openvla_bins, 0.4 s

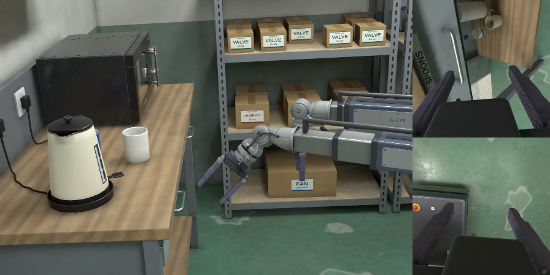R 337 124 1939, 6 93 37, 3 -37 93, 80. L 18 168 1691, -65 73 21, 75 62 22, 79. Camera 830, -6 -93 -37

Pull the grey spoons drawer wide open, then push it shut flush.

128 128 128 128 128 128 255 156 125 128 128 128 129 255
